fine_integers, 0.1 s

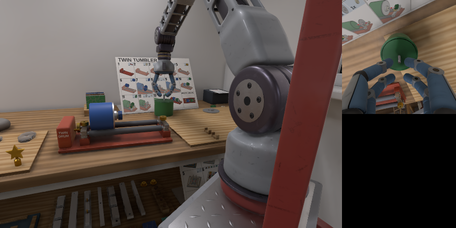R 807 -279 113, -10 11 -99, -76 -65 1, 21, tips 18 -18 146, 18 19 146, -18 17 146, -18 -16 146. Base. Camera 205 420 290, 60 -75 -28, -78 -63 3
80709,-27863,11310,-27900,12945,2159,2092,1844,-1840,14600,1842,1852,14624,-1842,1662,14610,-1842,-1597,14604,0,0,0

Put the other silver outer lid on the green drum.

80700,-27878,11637,-27898,12945,2169,2218,1845,-1904,14700,1842,1912,14701,-1842,1874,14614,-1842,-1864,14683,0,-3,-1
